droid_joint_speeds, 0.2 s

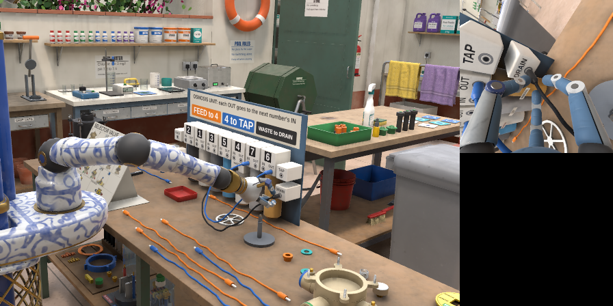R joints 77 74 63 89 26 -5 84, 689 -333 131, 90 -2 -44, -44 0 -90, 23, tips 0 -19 147, 17 10 147, -17 10 147. Torso joints 517. Base. Camera -481 -1533 741, 61 75 -26, 78 -62 4

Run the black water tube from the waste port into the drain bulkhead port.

[0.01, 0.01, 0.01, -0.01, -0.01, 0.03, 0.00, 0.84, 0.000, 0.000, 0.000, 0.000, 0.000, 0.000, 0.000, 0.000, 0.000, 0.000, 0.000, 0.000, 0.00]
